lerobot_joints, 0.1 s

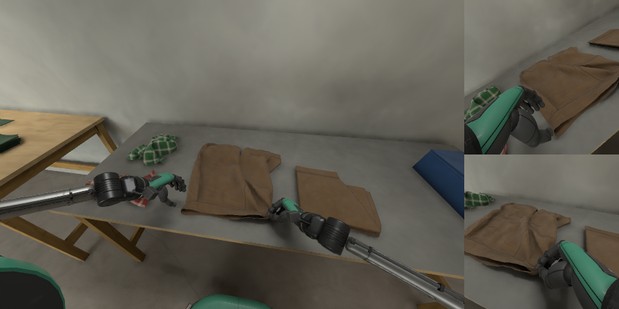R joints 20 58 -56 121 17 -36 82, 400 -86 42, 3 54 -84, 100 0 3, 0, tips 12 51 120, 22 55 126, 4 59 126, -12 50 121, -28 51 109. L joints -10 89 -18 128 43 -26 57, 398 252 105, 5 -26 -96, -98 16 -9, 44, tips 15 -17 124, 21 -76 125, 4 -77 125, -13 -77 122, -28 -79 109. Torso joints 317. Base. Head 8 38. Camera 110 12 581, 74 11 -66, 14 -99 -1
{"right_j1.pos": 19.6, "right_j2.pos": 57.5, "right_j3.pos": -55.7, "right_j4.pos": 120.5, "right_j5.pos": 16.9, "right_j6.pos": -35.7, "right_j7.pos": 81.9, "right_grip.pos": 0, "right_thumb_x.pos": 12.3, "right_thumb_y.pos": 50.8, "right_thumb_z.pos": 119.5, "right_index_x.pos": 22.0, "right_index_y.pos": 55.3, "right_index_z.pos": 125.8, "right_middle_x.pos": 3.7, "right_middle_y.pos": 58.5, "right_middle_z.pos": 126.3, "right_ring_x.pos": -12.3, "right_ring_y.pos": 49.5, "right_ring_z.pos": 121.4, "right_little_x.pos": -27.7, "right_little_y.pos": 51.4, "right_little_z.pos": 108.8, "left_j1.pos": -10.1, "left_j2.pos": 89.4, "left_j3.pos": -17.7, "left_j4.pos": 127.9, "left_j5.pos": 42.5, "left_j6.pos": -25.5, "left_j7.pos": 57.1, "left_grip.pos": 46, "left_thumb_x.pos": 15.0, "left_thumb_y.pos": -17.3, "left_thumb_z.pos": 124.3, "left_index_x.pos": 20.9, "left_index_y.pos": -76.5, "left_index_z.pos": 125.3, "left_middle_x.pos": 3.8, "left_middle_y.pos": -76.7, "left_middle_z.pos": 125.3, "left_ring_x.pos": -12.7, "left_ring_y.pos": -76.9, "left_ring_z.pos": 121.8, "left_little_x.pos": -27.7, "left_little_y.pos": -78.7, "left_little_z.pos": 109.1, "t1.pos": 317.0, "forward.pos": 0.0, "left.pos": 0.0, "turn_left.pos": 0.0, "pan.pos": 7.9, "tilt.pos": 38.1}

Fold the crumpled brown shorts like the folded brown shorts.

{"right_j1.pos": 19.6, "right_j2.pos": 57.6, "right_j3.pos": -55.6, "right_j4.pos": 120.7, "right_j5.pos": 17.0, "right_j6.pos": -35.8, "right_j7.pos": 81.9, "right_grip.pos": 0, "right_thumb_x.pos": 19.5, "right_thumb_y.pos": 74.0, "right_thumb_z.pos": 105.2, "right_index_x.pos": 19.3, "right_index_y.pos": 34.2, "right_index_z.pos": 115.5, "right_middle_x.pos": 4.7, "right_middle_y.pos": 44.6, "right_middle_z.pos": 119.3, "right_ring_x.pos": -12.1, "right_ring_y.pos": 48.8, "right_ring_z.pos": 121.1, "right_little_x.pos": -27.6, "right_little_y.pos": 51.4, "right_little_z.pos": 108.8, "left_j1.pos": -9.7, "left_j2.pos": 93.3, "left_j3.pos": -23.1, "left_j4.pos": 131.2, "left_j5.pos": 16.7, "left_j6.pos": -23.5, "left_j7.pos": 80.9, "left_grip.pos": 46, "left_thumb_x.pos": 15.4, "left_thumb_y.pos": -16.9, "left_thumb_z.pos": 124.2, "left_index_x.pos": 21.0, "left_index_y.pos": -76.7, "left_index_z.pos": 125.1, "left_middle_x.pos": 3.8, "left_middle_y.pos": -76.7, "left_middle_z.pos": 124.6, "left_ring_x.pos": -12.7, "left_ring_y.pos": -76.9, "left_ring_z.pos": 121.8, "left_little_x.pos": -27.6, "left_little_y.pos": -79.0, "left_little_z.pos": 109.0, "t1.pos": 317.1, "forward.pos": 0.0, "left.pos": 0.0, "turn_left.pos": 0.0, "pan.pos": 7.9, "tilt.pos": 37.9}
